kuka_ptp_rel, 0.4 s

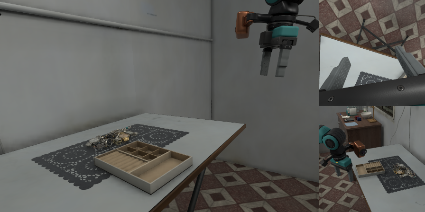R joints 81 2 100 6 74 -71, 184 -619 220, 11 -5 -99, 20 98 -3, 85. Camera 600 -80 234, -13 -98 -17, -99 14 -5

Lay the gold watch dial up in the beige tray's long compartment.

PTP_REL {A1 -5.29, A2 4.78, A3 -2.72, A4 2.53, A5 -5.47, A6 10.59}
GRIP(75.1)
